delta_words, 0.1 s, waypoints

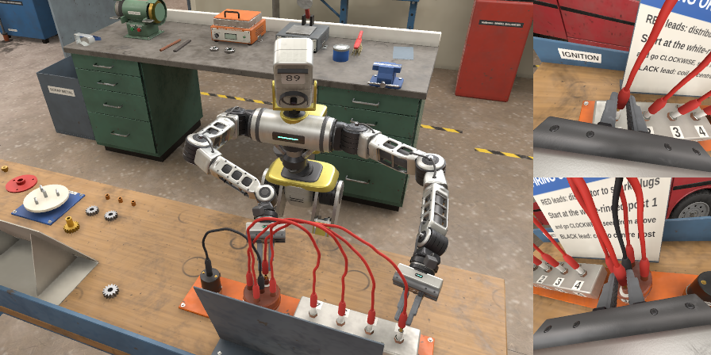R -31 924 879, -3 49 -87, -100 -1 3, 17. L 307 928 703, -46 48 -74, -85 0 53, 17. Base. Camera 1070, -2 58 82, 100 3 0

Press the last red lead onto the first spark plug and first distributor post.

R right 1 down 8 tipaway 0 close 17 L down 8 tipaway 1 close 17 B500500500
